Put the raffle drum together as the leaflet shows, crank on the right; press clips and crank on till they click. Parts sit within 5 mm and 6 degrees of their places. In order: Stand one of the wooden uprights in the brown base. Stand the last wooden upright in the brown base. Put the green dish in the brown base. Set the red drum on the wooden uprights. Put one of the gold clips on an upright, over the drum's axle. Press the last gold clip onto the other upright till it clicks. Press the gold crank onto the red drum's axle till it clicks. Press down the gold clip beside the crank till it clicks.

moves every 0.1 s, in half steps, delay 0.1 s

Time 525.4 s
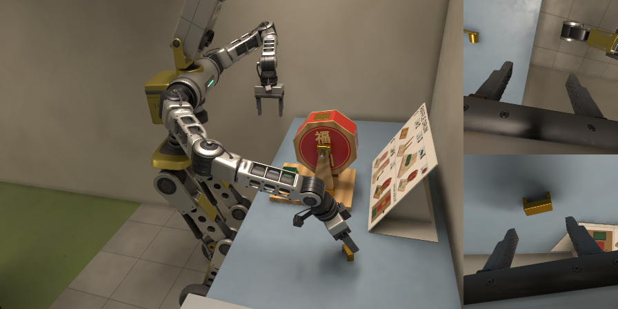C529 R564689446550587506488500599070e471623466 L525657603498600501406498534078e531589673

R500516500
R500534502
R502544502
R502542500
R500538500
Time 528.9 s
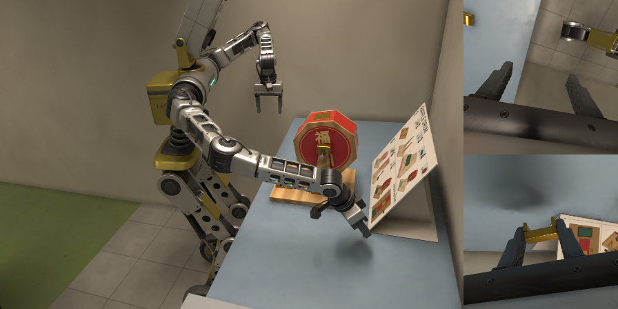C529 R579690458549587511478500598043e484624470 L525657611498600501403498525078e524589681

hold
hold
hold
R486478514504504503500
R471456530509510506500
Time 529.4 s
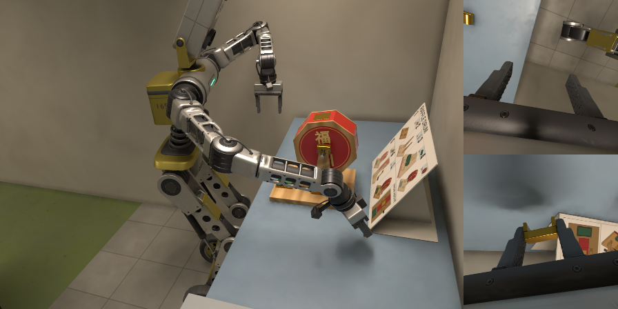C529 R577689459548587511480499598043e482623468 L525657610498600501403498526078e524589681

R459434542515514507500
R453426551517516509500
R450418555518518511500
R450416556518520511500
R450414558518520511500
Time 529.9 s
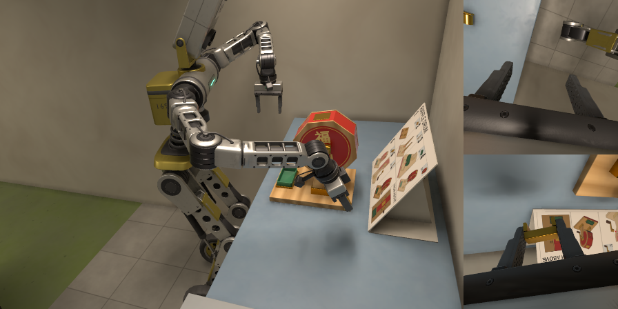C529 R565669472543589516496484599043e469614462 L525657610498600501403498526078e524589681

R451414561518520513500
R453414561518522515500
R457414562516524515500
R461414564516524515500
R464412567513526516500
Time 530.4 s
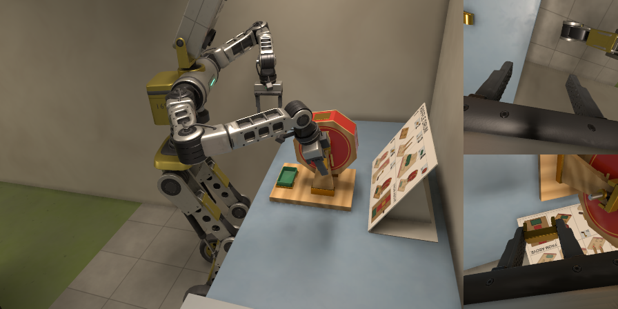C529 R553646488536591521519471594043e463608460 L525657610498600501403498526078e524589681

R468414570513526518500
R472416572511528520500e529466509
R475416575509530520500
R481418576507532521500
R487426575505532521500
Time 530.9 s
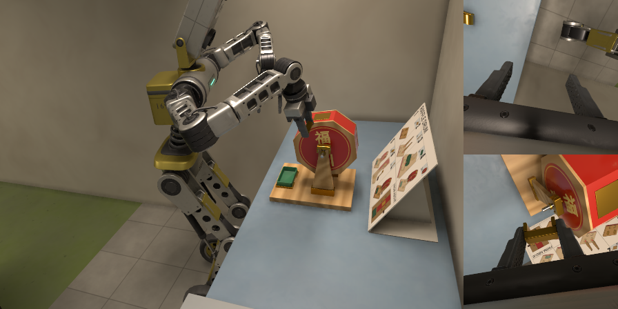C529 R545624507526594520549469582043e472599463 L525657610498600501403498526078e524588681

R494432572502532523500
R500440571498534522500
R507450568495534519500
R511462565493534519500
R516470560491534517500e549442561
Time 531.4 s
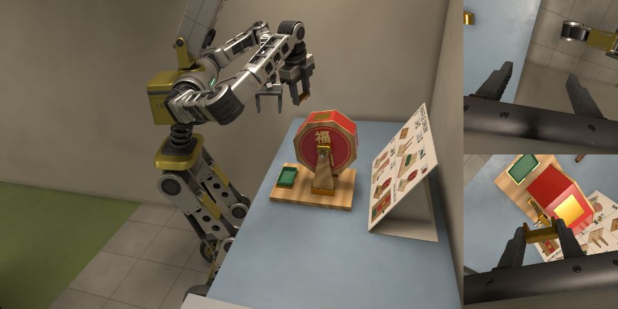C529 R545609525512599512576483563043e490587476 L525657610498600501403498526078e524588681

R521480554489534516500e538434565
R524488551487534514500e531436568
R529498545484532511500e528442574
R532506540482532511500e532456576
R533516536480532509500e534472575
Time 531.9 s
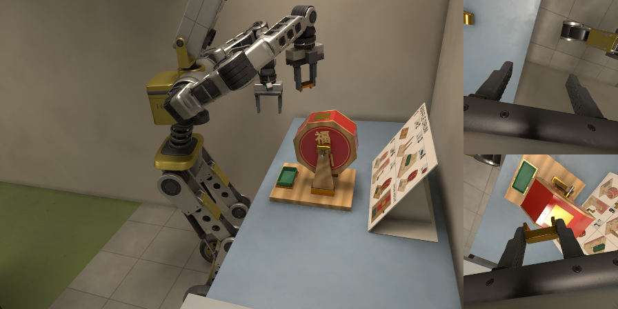C529 R552607539500600496593501537043e499571495 L525657610498600501403498526078e524589681

R533526534481532507500e532480576
R534532528479532505500e532490574
R534538524477532502500
R535546520477532502500
R534552516478530500500
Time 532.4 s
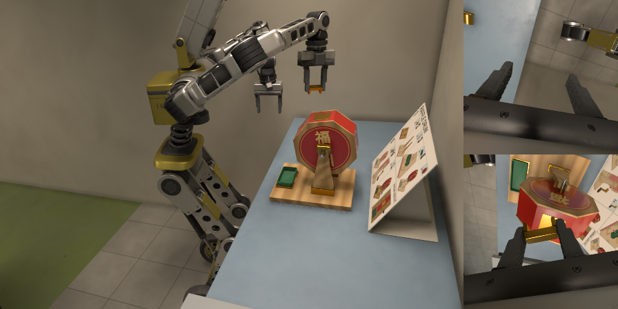C529 R561616546491597478599510506043e509571515 L525657610498600501403498526078e524588681

R535558512476530498500
R533562510476530496500
R533566508474530496500
R530570505477528494500
R523576496479524494500
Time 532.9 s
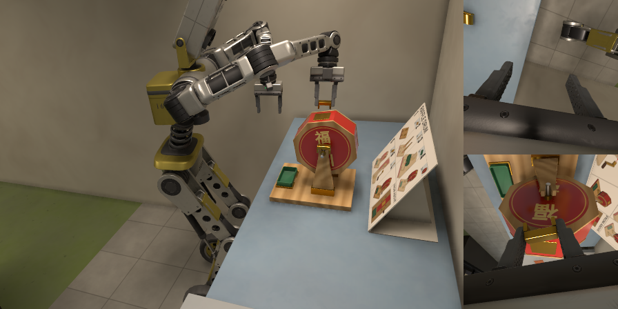C529 R570633549485590460597505476043e517582532 L525657610498600501403498526078e524588681

R517576485483520495500
R506568479490514498500
R498552477494506499500
R494528485
R497508493
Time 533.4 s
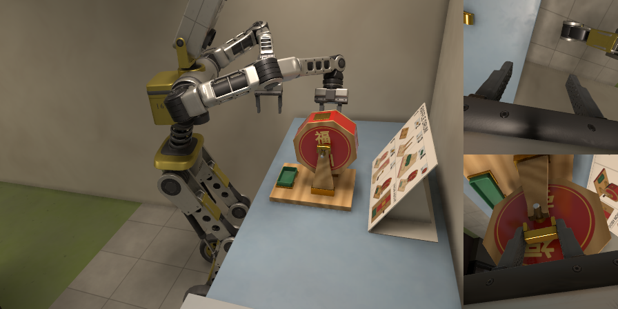C529 R571649544483586453594500466043e520591533 L525657610498600501403498526078e524588681

hold
hold
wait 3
R498498500
hold
hold
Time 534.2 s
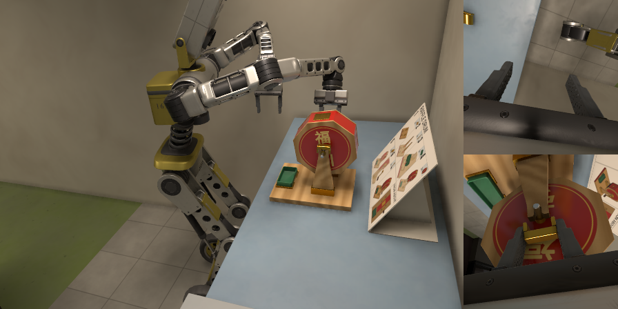C529 R571649544483587453594500466043e520590533 L525657610498600501403498526078e524588681

hold
R502510500
R502518502
R500522502
R500520500
R500514500
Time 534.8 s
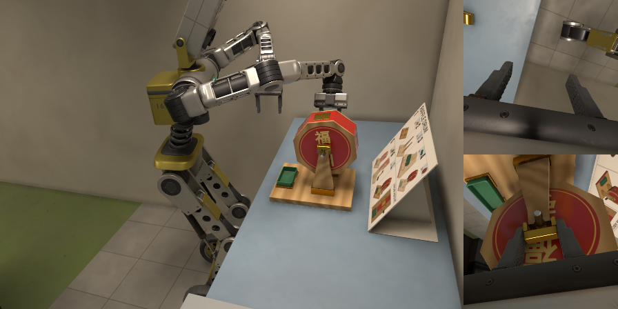C529 R571653544483587453594501466043e520593533 L525657610498600501403498526078e524588681

hold
hold
hold
R500504500
R500510500
R500514500
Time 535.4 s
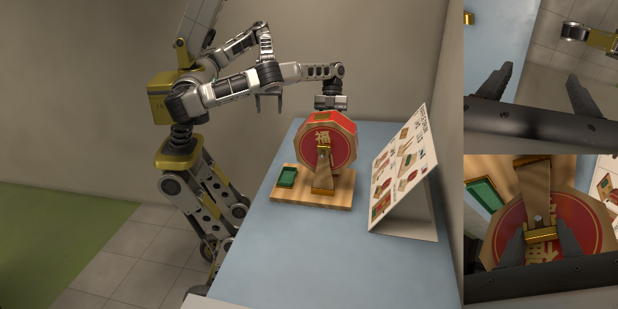C529 R571654544483586453594500466043e520593533 L525657610498600501403498526078e524588681

R500520500
R500526500
R500532500
R500534500
R500532500
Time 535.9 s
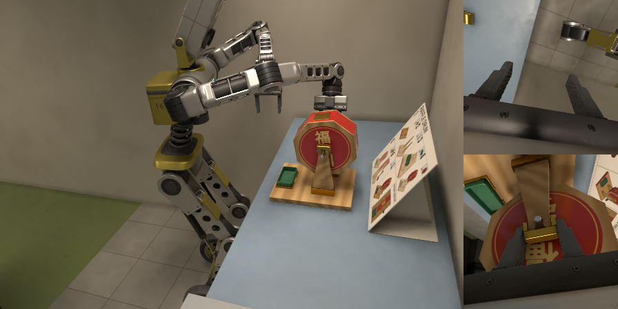C529 R571654544483586452594499466043e520594534 L524657611499600501403498526078e524588681

R500522500
R500510500
R498500500
R498492498
R500490500
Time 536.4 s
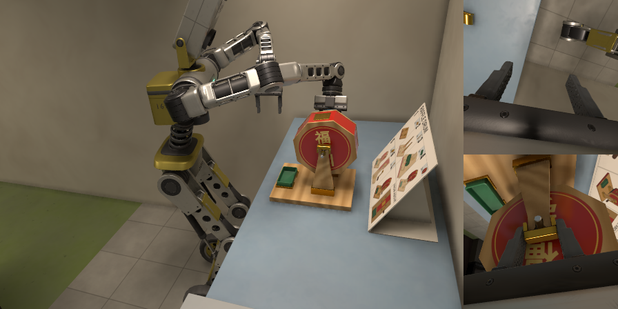C529 R571654544483587453594500466043e520593533 L525657610498600501403498526078e524589681

hold
R500498500
hold
hold
R500494500
R500492500
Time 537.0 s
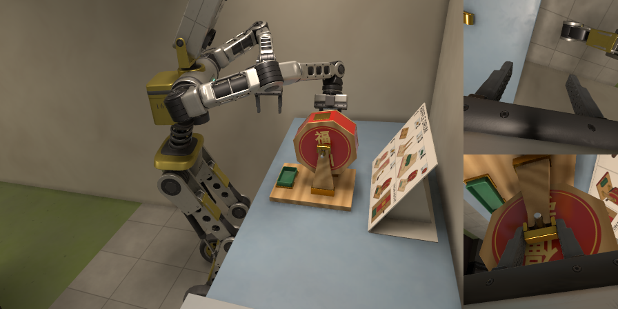C529 R571653544483587453594501466043e520592533 L525657610498600501403498526078e524588681

R500494500
hold
hold
R500488500
R500476500
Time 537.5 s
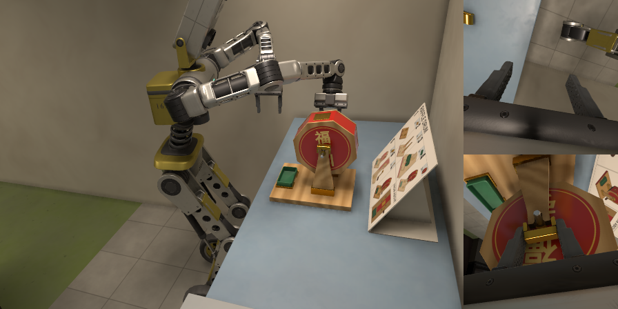C529 R571651544483587453594501466043e520592533 L525657610498600501403498526078e524588681

hold
R500494500
hold
hold
R498508500
R498518498
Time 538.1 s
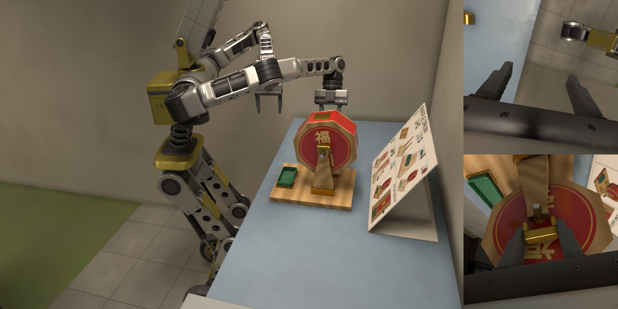C529 R571649544483587453594500466043e520591533 L525657610498600501403498526078e524588681

R500522498
R500520500
R500512500
R500504500
hold
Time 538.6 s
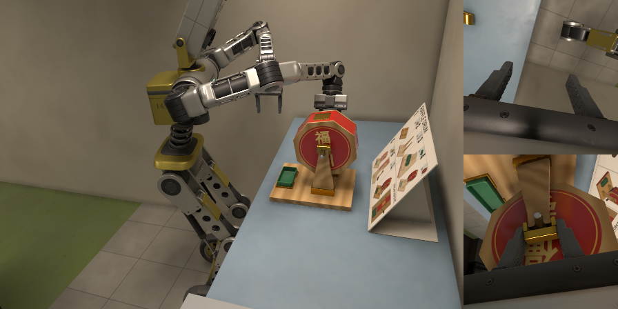C529 R571653544483587453594500466043e520593532 L525657610498600501403498526078e524588681

hold
R500504500
R500510500
R500514500
R500518500
R500526500
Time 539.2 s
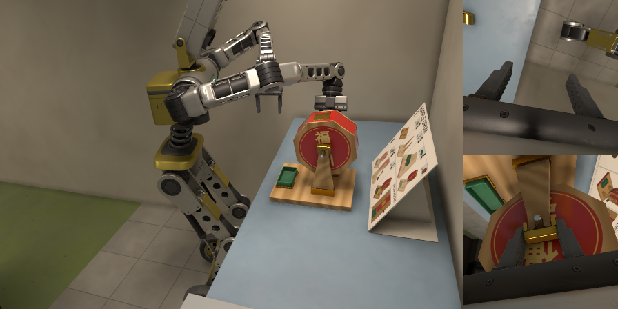C529 R571654544483586453594500466043e520593533 L524657610498600501403498526078e524588681

R500534500
R500536500
R500534500
R500520500
R498506500
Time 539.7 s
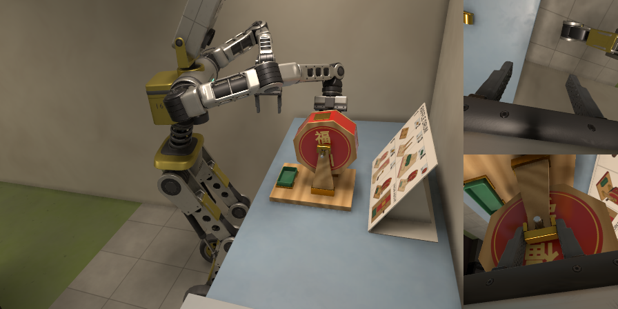C529 R571654544483586452594499466043e520594533 L524657611498600501403498526078e524589681

R498496498
R498486498
R500484500
hold
hold
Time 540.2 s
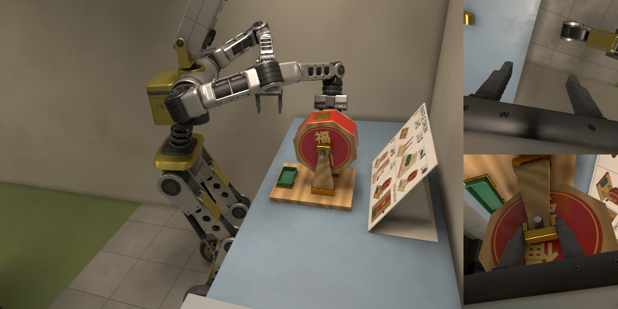C529 R571653544483587453594500466043e520593532 L525657610498600501403498526078e524588681

hold
R498500500
R498504500500500500523
R500504500
hold
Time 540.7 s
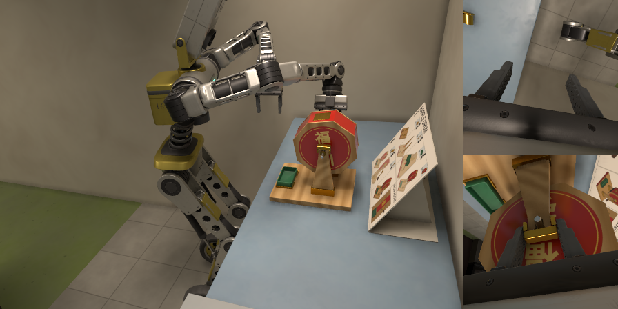C529 R571653544483587453594500466066e520593532 L525657610498600501403498526078e524588681

hold
R500498502
R504480513
R508458526502500500484
R508446546509500497500
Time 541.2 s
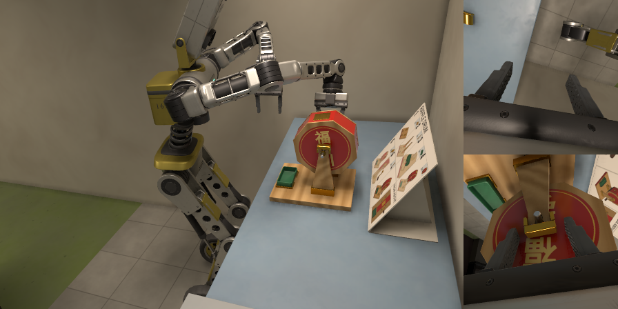C529 R572647548483587454594501466050e520592535 L525657610498600501403498526078e524588681

R506448562515500492500
R500468573524500490500
R495490578530500489500
R495516580535500488500
R494532582535500488500
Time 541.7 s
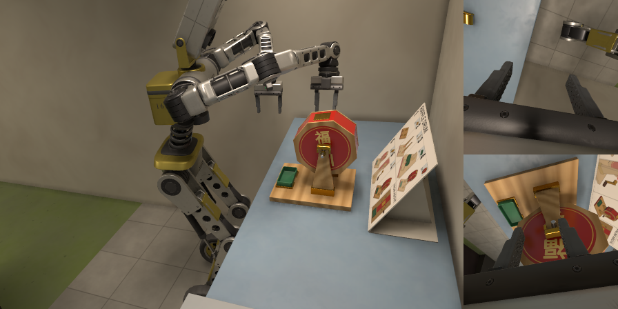C529 R572643566491596475594500466050e519588537 L525657610498600501403498526078e524588681

R493554578535500488500e502504476
R494572574533498487500e506518477
R495586564528500491500
R494592558526500492500
R495596552524500492500
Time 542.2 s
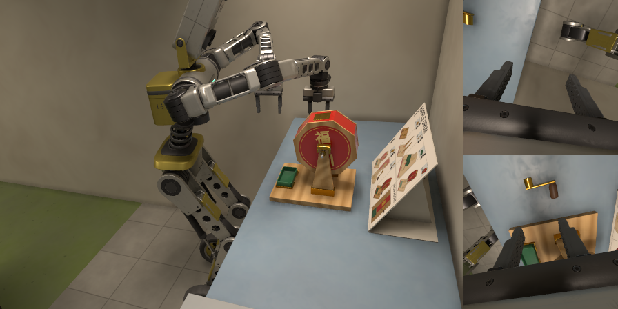C529 R570662584500600502594500467050e520594532 L525657610498600501403498526078e524589681

R496596548522500491500
R497592542517500493500
R496586534515498494500
R499574520511498496500
R500556510
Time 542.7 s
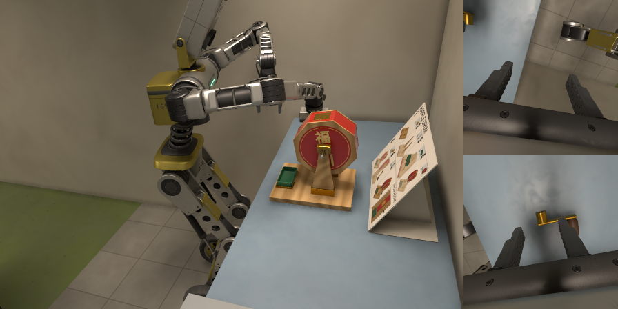C529 R569686594506598517595500467050e522608532 L525657610498600501403498526078e524589681

R499530504
hold
hold
hold
R502516500
R504534501
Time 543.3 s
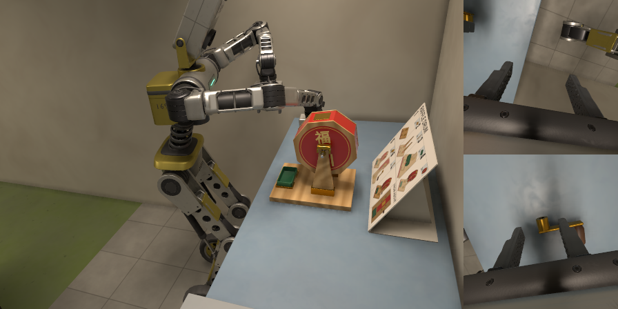C529 R569691595506598518594500467050e522611533 L525657610498600501403498526078e524589681

R502544500
R500542498
R500538498502502498500
R500534500
R500520500500500500500
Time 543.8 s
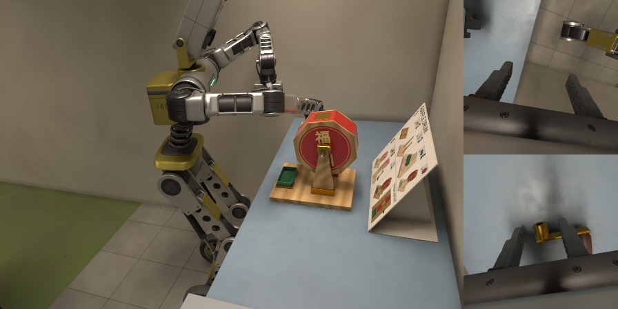C529 R569701595507598519594500467050e522618535 L525657610498600501403498526078e524589681

hold
R500500500
R500500500500500500460
R500500500500500500460
R500500500500500500460
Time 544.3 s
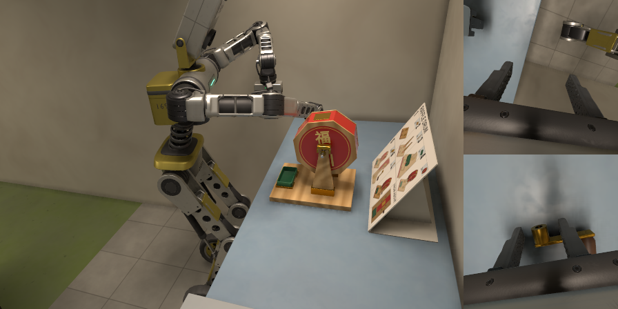C529 R569702595506598519594500467033e521619536 L525657610498600501403498526078e524589681

R500500500500500500479
hold
hold
R500472500
R500442500498498498500
R501416496496494497500
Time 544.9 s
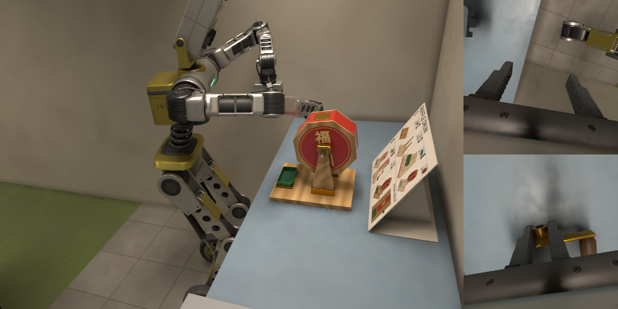C529 R569696595507598518595499467021e522615534 L525657610498600501403498526078e524589681

R499402494495492495500
R502392490493486493500
R498390486489482490500
R495388481489482490500
R492390474489484490500
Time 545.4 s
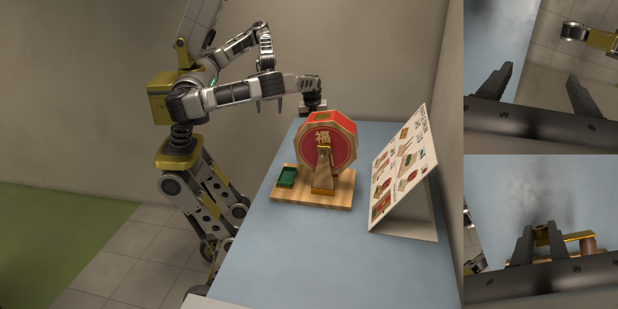C529 R569668592512598512598490480021e521596529 L525657610498600501403498526078e524589681

R487392467490484488500
R485398459490484488500
R480402450491486490500
R475408441493488491500 L503500496498500498460
R471414432493490491500 L519498481495502491460
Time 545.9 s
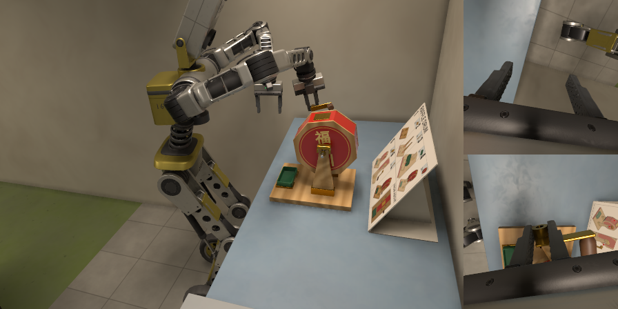C529 R564641580521597507598479495021e513578516 L525657610499600500403499526067e524589681

R468420426495492491500 L541496462490504484460
R467430419497496493500e445460428 L560494443486506477462
R466440411497496495500 L572492431482506473500
R463452405497498495500 L577492426481508468500
R464464401501502496500 L582490424479508466500
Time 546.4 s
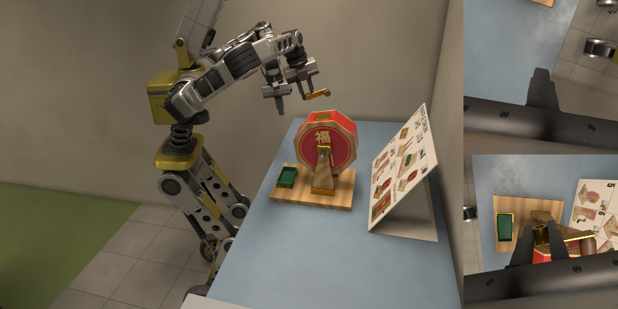C529 R555623557528596505596472500021e498569495 L541656595520597487407523529000e529589673

R469478395502504498500 L582488423479508466500e516502464
R471492394502506500500 L582488423479508468500e516506462
R475508392502508500500 L582488423479508468500e516510462
R481522393504512503500 L580488424479506466500
R489536395505514505500 L578490424479506466500
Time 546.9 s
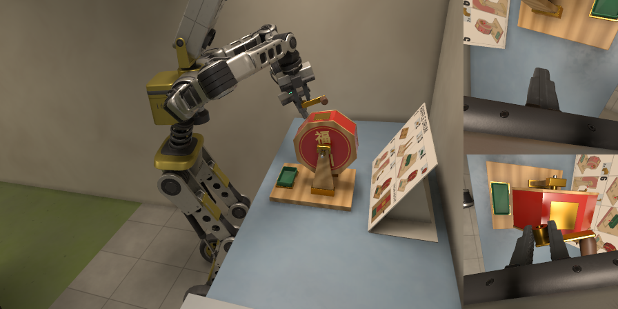C529 R548622528529596506596472493021e481576475 L563652575545583468421554529000e533591663

R495550400507516505500 L574494423481508470500
R501564407509516506500 L559508427486506477500
R508570414509516506500 L542520434490504484500
R515578421509518508500e485534483 L526530443493502493500
R521582435509518508500 L514530454496500497500
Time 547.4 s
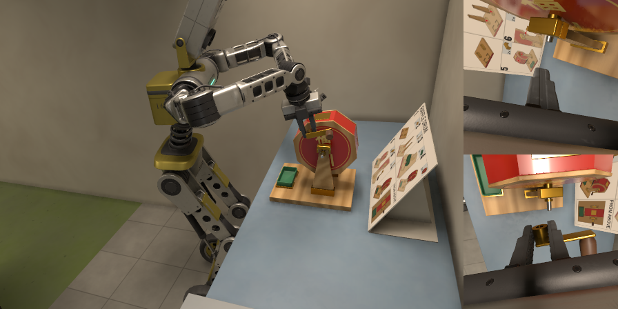C529 R550639504524596510595479476021e472589465 L577655556557570457433570525000e537599650

R525580462507516507500 L504520474
R528574489505514505500
R525556518
R521536534502504500500
R512516526 L500500500
